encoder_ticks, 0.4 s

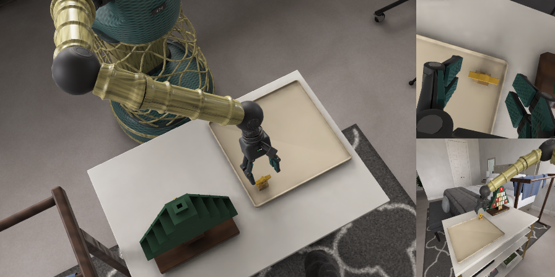R joints 122 22 44 98 -91 -51 85, 866 -93 121, 43 -9 -90, -20 -98 0, 76. Torso joints 535. Base. Camera 1206 -472 1491, -36 21 -91, 62 78 -6
3437,2297,2547,3162,1012,1469,3011,76,535,0,0,2048

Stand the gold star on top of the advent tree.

3423,2289,2534,3162,999,1485,3021,76,535,0,0,2048
